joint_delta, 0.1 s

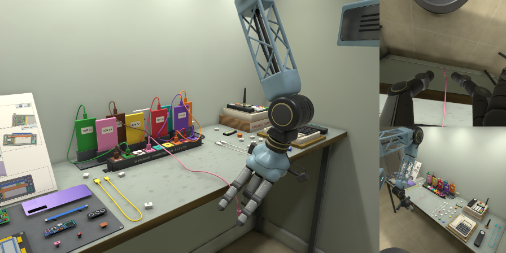R joints -49 75 9 131 16 -44 -97, 285 341 806, 22 19 -96, -69 73 -1, 40, tips 0 -33 176, 30 128 153, 0 30 178, -30 128 154. Torso joints 769. Base. Camera -398 589 1231, 95 -9 -29, -9 -100 0

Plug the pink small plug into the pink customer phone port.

R522540519484509432554499t500500500i500500500m500500500r500501499 B500500500
